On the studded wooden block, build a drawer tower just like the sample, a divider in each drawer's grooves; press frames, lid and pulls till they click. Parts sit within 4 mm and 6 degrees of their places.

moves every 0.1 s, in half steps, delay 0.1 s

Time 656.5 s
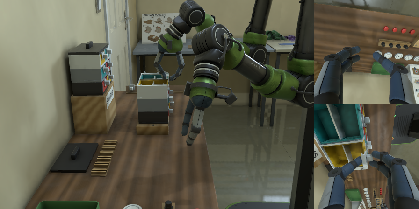C520 R509583549495600493599505490016t500484644i512520647m488513645e593575586 L518591440476597502496501400029t500523645i512477646m488477647e603577485

R501512504
R501508506502500500500
R502506502514500500500
R501504496528500500500
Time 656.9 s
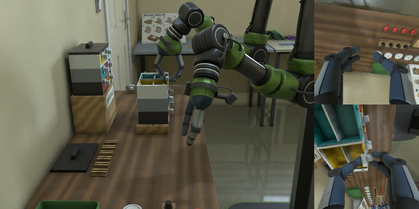C520 R509585549495599491599504489016t500484644i512520647m488513645e594575587 L518591440476597502496501400029t500523645i512477646m488477647e603577485

R501504492526500500500t500510497i500483493m500498500
R501504494518500499500
hold
hold
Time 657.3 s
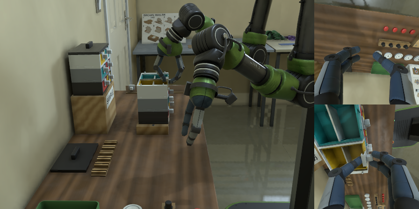C520 R509586548495600503599505489016t500483645i512519647m488513645e592575584 L518591440476597502496501400029t500523645i512477646m488477647e603577485

hold
hold
R500502500
R500506500
